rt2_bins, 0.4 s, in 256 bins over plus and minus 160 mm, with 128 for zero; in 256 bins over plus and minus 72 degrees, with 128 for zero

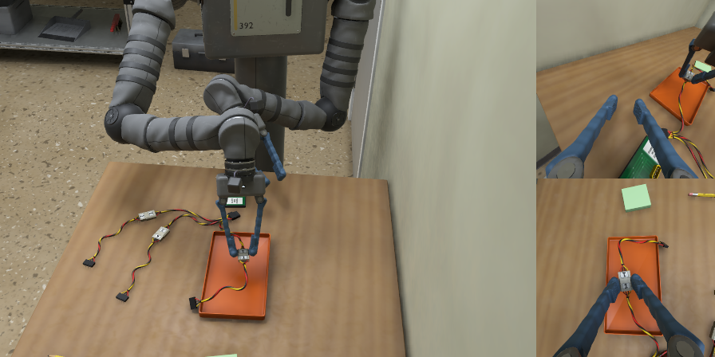R 616 -112 73, 48 -2 -88, -3 -100 1, 23. L 393 -20 82, 74 42 -53, 50 -87 0, 33. Camera 1490 -184 971, -77 11 -63, 13 99 1

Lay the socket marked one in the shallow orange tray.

0 134 133 111 128 142 129 230 128 128 128 128 128 128 187
